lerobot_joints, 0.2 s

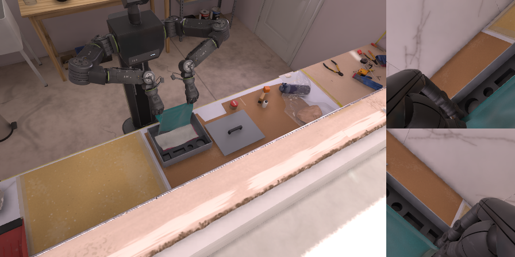R joints 113 35 -116 124 59 -69 100, 486 -79 264, 0 4 -100, 100 -3 0, 0, tips 12 37 105, 19 41 105, 5 36 105, -11 38 102, -24 40 92. L joints 110 40 -114 122 58 -64 87, 498 93 262, 0 -3 -100, -99 10 0, 0, tips 14 -30 106, 19 -42 105, 2 -38 106, -11 -38 102, -24 -40 92. Torso joints 836. Base. Camera 1197 -383 1248, -45 34 -83, 52 85 7
{"right_j1.pos": 112.8, "right_j2.pos": 35.0, "right_j3.pos": -116.2, "right_j4.pos": 123.6, "right_j5.pos": 59.2, "right_j6.pos": -68.8, "right_j7.pos": 99.9, "right_grip.pos": 0, "right_thumb_x.pos": 12.1, "right_thumb_y.pos": 36.8, "right_thumb_z.pos": 105.1, "right_index_x.pos": 19.2, "right_index_y.pos": 41.2, "right_index_z.pos": 105.2, "right_middle_x.pos": 4.6, "right_middle_y.pos": 36.2, "right_middle_z.pos": 104.6, "right_ring_x.pos": -10.8, "right_ring_y.pos": 38.3, "right_ring_z.pos": 102.1, "right_little_x.pos": -23.5, "right_little_y.pos": 39.5, "right_little_z.pos": 91.8, "left_j1.pos": 109.9, "left_j2.pos": 40.2, "left_j3.pos": -114.0, "left_j4.pos": 121.9, "left_j5.pos": 58.4, "left_j6.pos": -63.9, "left_j7.pos": 87.1, "left_grip.pos": 0, "left_thumb_x.pos": 14.2, "left_thumb_y.pos": -30.1, "left_thumb_z.pos": 105.7, "left_index_x.pos": 18.8, "left_index_y.pos": -41.7, "left_index_z.pos": 105.4, "left_middle_x.pos": 2.5, "left_middle_y.pos": -38.5, "left_middle_z.pos": 105.6, "left_ring_x.pos": -11.0, "left_ring_y.pos": -38.0, "left_ring_z.pos": 101.8, "left_little_x.pos": -23.5, "left_little_y.pos": -40.1, "left_little_z.pos": 91.9, "t1.pos": 836.1, "forward.pos": 0.0, "left.pos": 0.0, "turn_left.pos": 0.0}

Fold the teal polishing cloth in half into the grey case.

{"right_j1.pos": 110.7, "right_j2.pos": 34.4, "right_j3.pos": -117.2, "right_j4.pos": 121.5, "right_j5.pos": 56.9, "right_j6.pos": -67.4, "right_j7.pos": 100.0, "right_grip.pos": 0, "right_thumb_x.pos": 14.3, "right_thumb_y.pos": 54.9, "right_thumb_z.pos": 97.8, "right_index_x.pos": 16.5, "right_index_y.pos": 30.9, "right_index_z.pos": 100.7, "right_middle_x.pos": 4.0, "right_middle_y.pos": 32.5, "right_middle_z.pos": 102.5, "right_ring_x.pos": -10.8, "right_ring_y.pos": 39.1, "right_ring_z.pos": 102.1, "right_little_x.pos": -23.5, "right_little_y.pos": 40.2, "right_little_z.pos": 91.8, "left_j1.pos": 107.7, "left_j2.pos": 39.1, "left_j3.pos": -114.8, "left_j4.pos": 119.5, "left_j5.pos": 56.2, "left_j6.pos": -62.4, "left_j7.pos": 87.1, "left_grip.pos": 0, "left_thumb_x.pos": 14.6, "left_thumb_y.pos": -51.3, "left_thumb_z.pos": 97.7, "left_index_x.pos": 16.3, "left_index_y.pos": -30.2, "left_index_z.pos": 100.6, "left_middle_x.pos": 4.4, "left_middle_y.pos": -33.8, "left_middle_z.pos": 102.3, "left_ring_x.pos": -10.9, "left_ring_y.pos": -38.3, "left_ring_z.pos": 102.2, "left_little_x.pos": -23.4, "left_little_y.pos": -40.8, "left_little_z.pos": 91.9, "t1.pos": 836.0, "forward.pos": 0.0, "left.pos": 0.0, "turn_left.pos": 0.0}
